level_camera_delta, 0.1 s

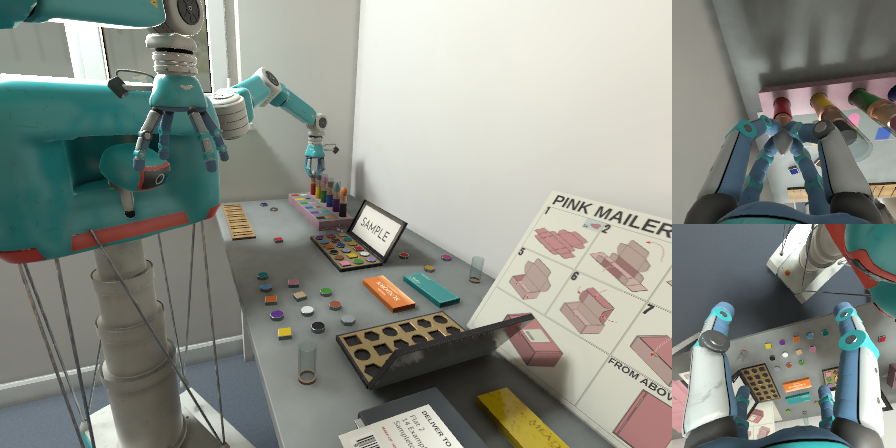R -243 96 573, 0 100 0, 62 0 78, 126, tips 0 -73 123, 72 0 123, 0 72 123, -72 0 123. L -80 286 1428, -3 100 0, 87 3 -49, 12, tips 0 12 122, 13 0 122, 0 -14 122, -12 0 121. Base. Camera 402, 1 33 94, 100 -4 0

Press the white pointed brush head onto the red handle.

R501500501500500500500 L501509497499500500488t500477483i466500473m500533473r533500473 B500500500
